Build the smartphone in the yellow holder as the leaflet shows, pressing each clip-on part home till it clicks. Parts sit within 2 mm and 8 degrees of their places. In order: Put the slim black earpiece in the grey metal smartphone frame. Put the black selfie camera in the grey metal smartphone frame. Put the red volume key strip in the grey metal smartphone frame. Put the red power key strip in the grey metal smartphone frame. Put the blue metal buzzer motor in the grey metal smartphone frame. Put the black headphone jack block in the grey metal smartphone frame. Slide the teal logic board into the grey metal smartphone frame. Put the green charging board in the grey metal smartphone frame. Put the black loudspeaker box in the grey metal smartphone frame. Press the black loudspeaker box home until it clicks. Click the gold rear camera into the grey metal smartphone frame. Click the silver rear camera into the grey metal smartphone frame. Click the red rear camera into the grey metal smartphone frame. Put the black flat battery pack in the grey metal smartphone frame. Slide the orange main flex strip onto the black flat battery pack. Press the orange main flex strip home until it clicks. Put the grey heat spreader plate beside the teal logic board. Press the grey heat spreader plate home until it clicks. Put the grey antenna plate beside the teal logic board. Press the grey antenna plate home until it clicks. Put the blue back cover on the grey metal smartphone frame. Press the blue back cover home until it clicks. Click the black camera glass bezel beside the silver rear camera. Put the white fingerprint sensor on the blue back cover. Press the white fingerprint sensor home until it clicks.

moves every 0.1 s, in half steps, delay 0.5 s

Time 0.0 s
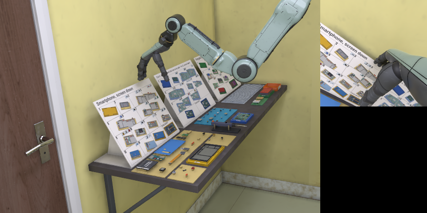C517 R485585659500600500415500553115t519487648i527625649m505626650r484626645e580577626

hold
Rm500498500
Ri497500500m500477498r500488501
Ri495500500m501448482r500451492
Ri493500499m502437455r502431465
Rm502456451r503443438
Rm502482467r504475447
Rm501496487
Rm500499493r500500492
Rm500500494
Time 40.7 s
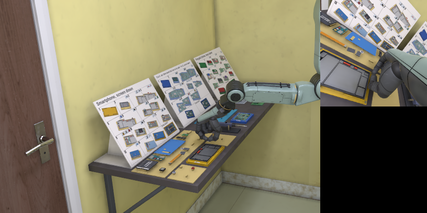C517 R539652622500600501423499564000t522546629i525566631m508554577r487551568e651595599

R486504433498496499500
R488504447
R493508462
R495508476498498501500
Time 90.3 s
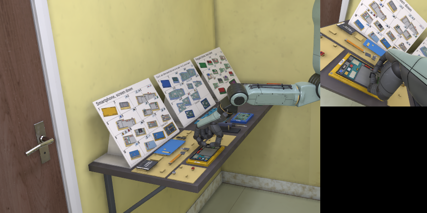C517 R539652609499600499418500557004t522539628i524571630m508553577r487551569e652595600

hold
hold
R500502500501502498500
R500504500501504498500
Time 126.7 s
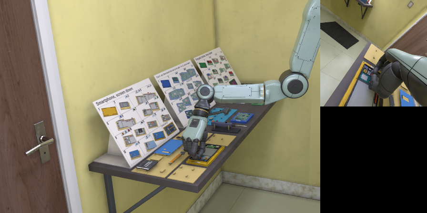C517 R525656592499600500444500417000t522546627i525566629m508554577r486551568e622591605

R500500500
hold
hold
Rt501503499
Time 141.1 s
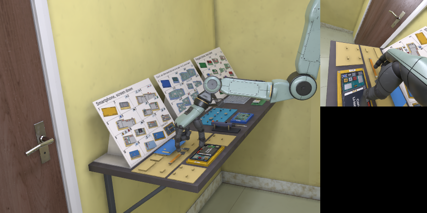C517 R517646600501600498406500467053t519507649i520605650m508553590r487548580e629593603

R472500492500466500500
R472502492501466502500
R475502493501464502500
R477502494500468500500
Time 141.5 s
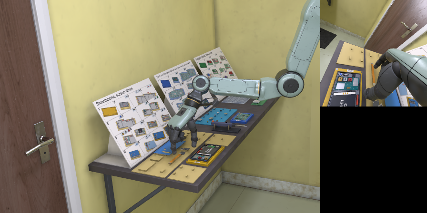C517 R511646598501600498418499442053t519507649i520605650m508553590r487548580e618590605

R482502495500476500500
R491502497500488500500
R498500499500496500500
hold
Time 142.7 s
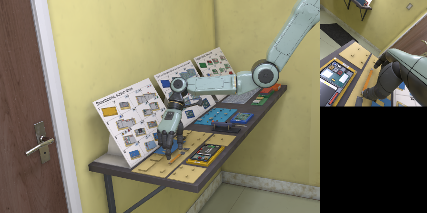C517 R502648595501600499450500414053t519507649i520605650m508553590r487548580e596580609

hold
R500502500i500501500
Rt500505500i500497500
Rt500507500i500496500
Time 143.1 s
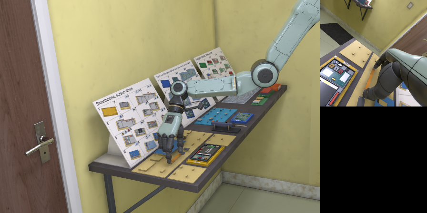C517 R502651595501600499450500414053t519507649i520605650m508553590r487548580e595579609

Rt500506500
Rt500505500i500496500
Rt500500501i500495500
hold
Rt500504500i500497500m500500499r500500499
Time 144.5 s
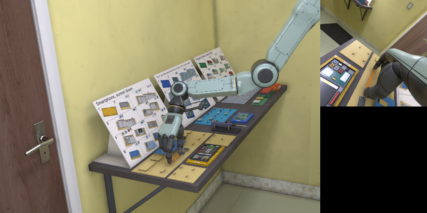C517 R502652595500600499450499414047t519511648i519602650m508552585r487548575e595579610

R539486511
R562492519
R578494525
R585496525
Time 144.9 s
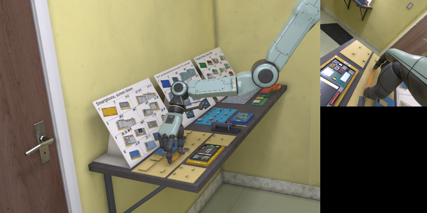C517 R502651595501600499450499414047t519511648i519602650m508553581r487549572e596580610

R583498525
R571502523
R560502518
R544502514
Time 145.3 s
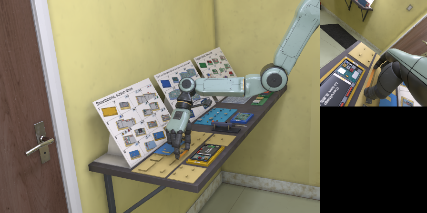C517 R512648599500600499449499414047t519511648i519602650m508553580r487549572e604584609

R530504510
R519504507
R507502504502500499500
hold
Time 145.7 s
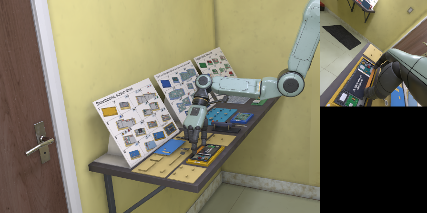C517 R529648604499600498449498414047t519511648i519602650m508553580r487549572e620591608

hold
hold
R498504501495498491500
R495506504491498484500
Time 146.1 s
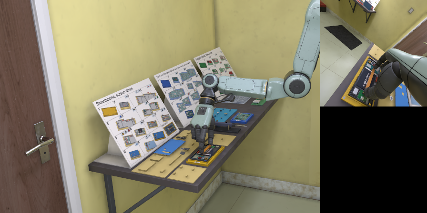C517 R535648606500600499449499414047t519511648i519602650m508553580r487549572e627592607

R491506505489500483500
R495506504489500483500
R498502501493498490500
R500500500
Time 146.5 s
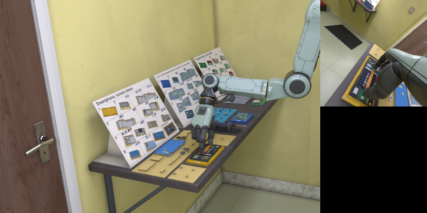C517 R535649605501600499450499414047t519511648i519602650m508553580r487549572e627592607

hold
hold
Rt500505500m500500501
Rt500500501i501500500m500499504r500500503
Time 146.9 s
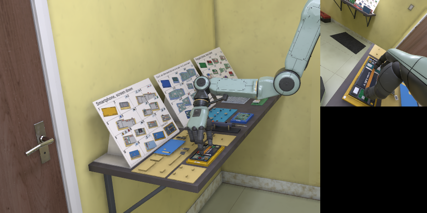C517 R534650606514599491450499413047t519511648i519602650m508553580r487549572e618590611

Rt500496500i500504500m500500507r500499506
Rt500494500i500505500m500500507r500499507
Ri500505500m500500505
Ri500502500
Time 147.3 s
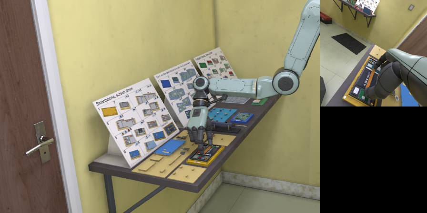C517 R534650606514599490451499413047t519511648i519602650m508553580r487549572e617589611

hold
hold
hold
hold
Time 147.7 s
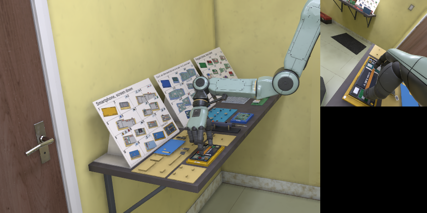C517 R534650606514599491451499413054t519507649i519606650m508553588r487548579e617589611

R500496500
R499492498
R497490490503502503500
R493492483505502509500t500502500i500499500
R491494478507500510500t500506500i500496500
R492498473508500512500t501509500i500492500
R490500474508500512500t501510500i500490500
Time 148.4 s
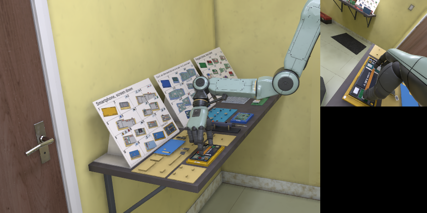C517 R534650606514599491451499413055t519505649i520607650m508552589r487548580e617589611

R492500479505500511500t500511500i500490500
R494502487504502507500t500510500i500490500
R495502491504502505500t500498500i500499500
Rt500502499i500495499m500500499r500500499
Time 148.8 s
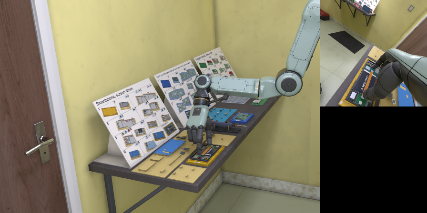C517 R532648602508600495450499413050t519509649i520604650m508552589r487548580e621591608

Rt500499500i500498500m500500501r500500501
Rt500504500i500495500m500500501r500500501
Rt500504500
Rt500505500
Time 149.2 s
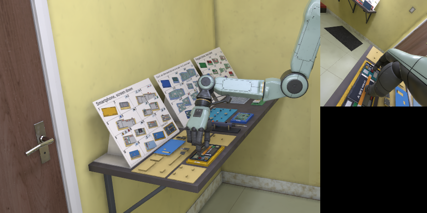C517 R530648599501600499450500414033t520521649i520593650m508552589r487548580e623592606

Rt500503500i500497500m500500499r500500499
Rt500499500i500499500m499500500
Rt499500500i500499500m499500500
Rt500501500i500501500m500500501
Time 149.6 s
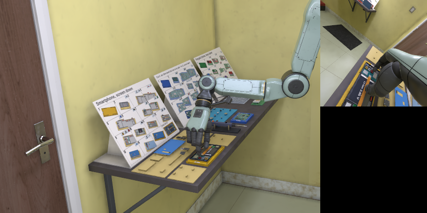C517 R530648598500600500449500414030t520522649i520588650m508552590r487548580e624592606

hold
hold
R500504500
R500506500
R500506500
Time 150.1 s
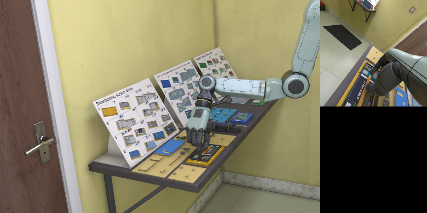C517 R530648598500600500449500414025t519525649i520587650m508552590r487548579e624592606

R500504500
R502506499
R502508499
R502512499i499500500
R502516501
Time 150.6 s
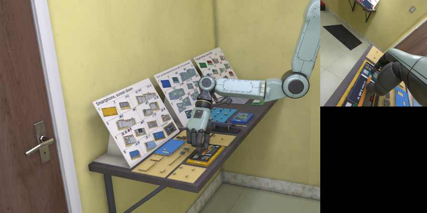C517 R530649598500600500449500414025t519526649i520587650m508552590r487548579e624592606

R504520501i499500500
R504524501
R504528501
R504530501
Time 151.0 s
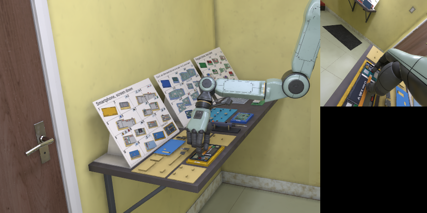C517 R530650598500600499449499414025t519525649i520587650m508552590r487548579e624592606

R504532501
R504530501
R502522501t501500501i500500501
R502512501
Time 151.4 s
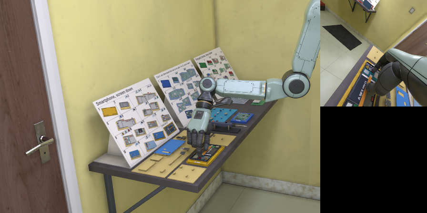C517 R530650598499600499450499414025t519526648i519587650m508552590r487548579e624592606

R501504502501500498500
R501498502
R500494500
R500490500
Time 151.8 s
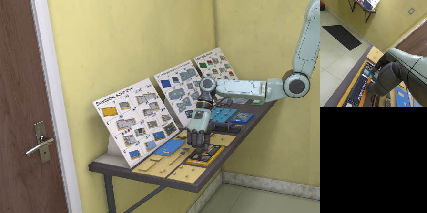C517 R530650598499600499450498414025t519525648i519587649m508552590r487548579e624592606

hold
R500498500
hold
hold
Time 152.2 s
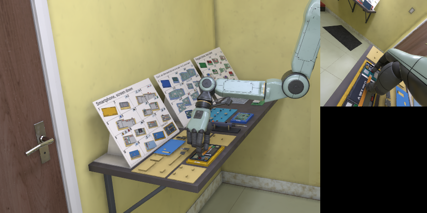C517 R530649598500600499450499414025t520525649i520587650m508552590r487548579e624592606

R500494500
R500488500
R500488500
R500490500
hold
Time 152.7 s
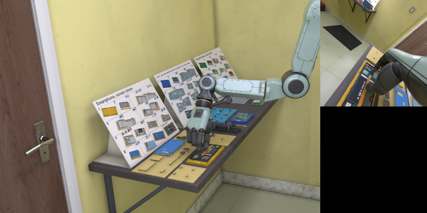C517 R530648598500600499450499414025t520525649i520587650m508552590r487548579e624592606

hold
hold
Rt500499500i500502500
Rt499491501i499510501
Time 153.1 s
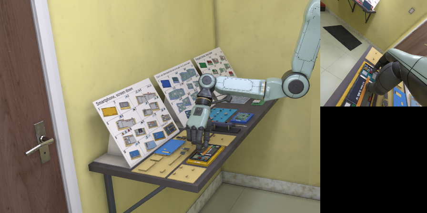C517 R530646598500600499450499414025t520525649i520587650m508552590r487548579e624592606

Rt500482501i499524501
Rt500470500i500526500
Rt501476499i501525497
hold
Rt500491498
hold
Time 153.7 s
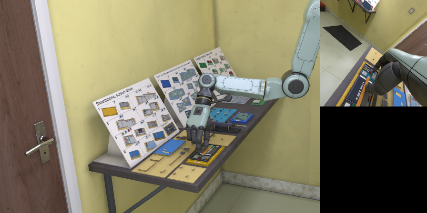C517 R530646598500600499450499414034t519520650i519594651m508552590r487548579e624592606

hold
R495500506500512500500t500505501i500497501
R493500511500526500500t500510501i500493501
R489502514500534500500t500512501i500490501
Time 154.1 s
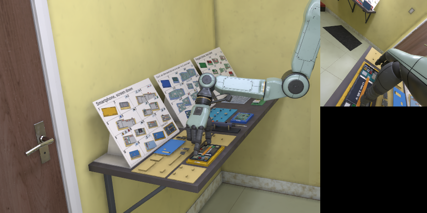C517 R530646598500600499450499414077t520492649i520624649m508552590r487548579e624592606

R490502515500534500500t500511500i500490500
R490502515500534500500t500510500i500491500
R488502516502534501500t500510499i500491500
R488502514502534501500t500509495i500490497
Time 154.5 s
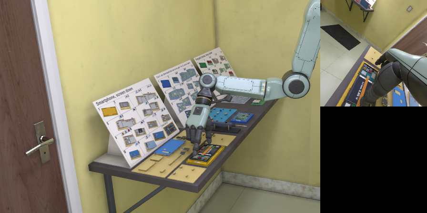C517 R529646599500600499444499417077t520491649i520622649m508552590r487548579e625592606

R489502514501534502500t500510488i500489491
R489502514501536502500t501510484i501490486
R489502514501536502500i502491484
R489502514500534500500t501506492i502492490
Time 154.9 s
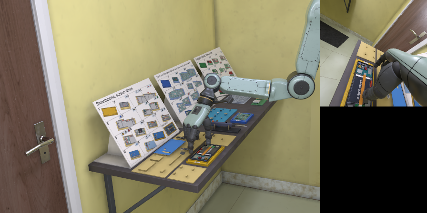C517 R527646602500600499424499435055t520506649i520608650m508552590r487548579e629593605

R490502515500534500500t501507496i501492496
R489502514502534501500t501510497i501491499
R489504514502534501500i501495500
R489504514500534500500t500505500i500495500
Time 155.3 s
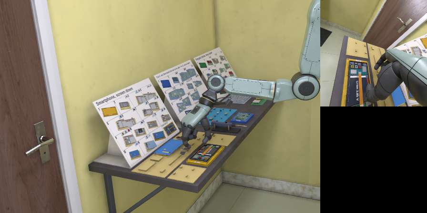C517 R524647605500600499410499457033t521520635i521593638m508552590r487548579e633594603

R490504515500534500500t500501500i500497500
R489502514502534501500
R489504514502534501500t500502500
R489504514500534500500t500500499i500498499m500500499
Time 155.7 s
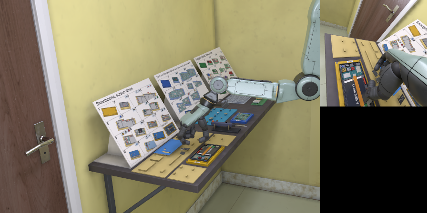C517 R522647608500600500402500482018t522529629i523582630m508552590r487548579e635594602

R490504515500534500500t500501499i500497499m500500496r500500497
R489504514502534499500t500499500i500500501m500501500r500500501
R488506514502534501500t500502500i500499500m500501500r499500500
R488506514501534502500i500502500m500500502r500500502
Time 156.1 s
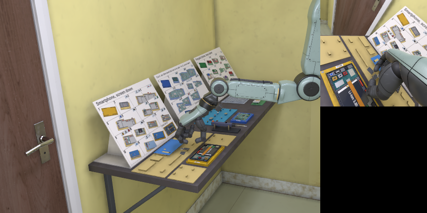C517 R520648612499600500400499509014t522532629i523579631m508552590r487548579e636594602

R489508514500534500500i500501500
R491510513502530499500
R494512508502522499500
R497508505
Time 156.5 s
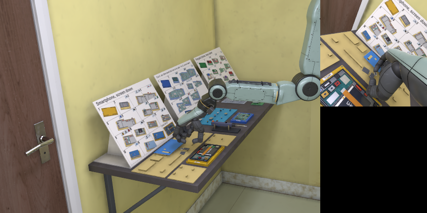C517 R517649615499600500407499538013t522533628i523577631m508553589r487548579e633594601

R499502502500502500500
hold
hold
R500512500
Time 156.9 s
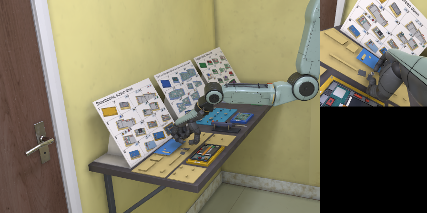C517 R515651618499600501417499556011t522535628i523578631m508552589r487548580e630593601

R500522500
R500520500
R501512502500502500500
R501508502
R498506501500500500500
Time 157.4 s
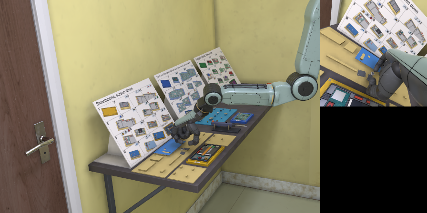C517 R515652618499600501419499558011t522535628i523578631m508552589r487548580e628593600

hold
R500502500
hold
Rt500501501i500498500
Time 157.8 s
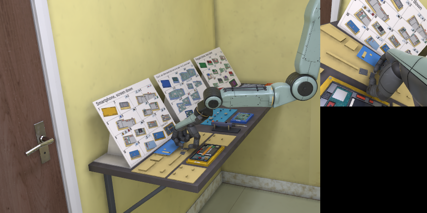C517 R515656618500600500419499559011t522535628i523578631m508552589r487548580e628593600

Rt500504501i501495500
hold
Rt500503500i501495500
Rt500499499i500499499
Rt500501498i500497498m500500498r500500498
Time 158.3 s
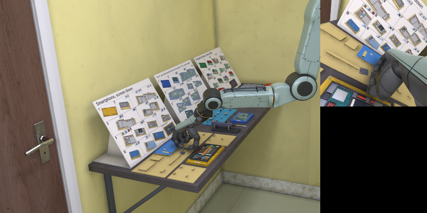C517 R515657618500600500419499559011t522535628i523578631m508552589r487548580e628593600

Rt500503498i500496498m500500496r500500496
hold
Rt501504498m500500496r500500496
Rt501505498i501496498m500500496r500500497
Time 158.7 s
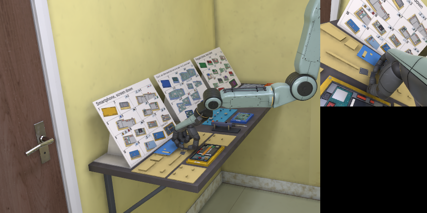C517 R515657618499600500419499559007t522537630i524575631m508552589r487548580e628593601

Rm500500496r500500497
Rm500500496r500501497
R501492498
R505484494m500500497r500501497
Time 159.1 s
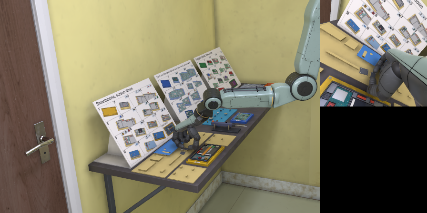C517 R515657618500600500419499559008t522536629i524574631m508552586r487548576e628593601

R515480481
R527482463m500501498r500501498
R540486444
R547490434
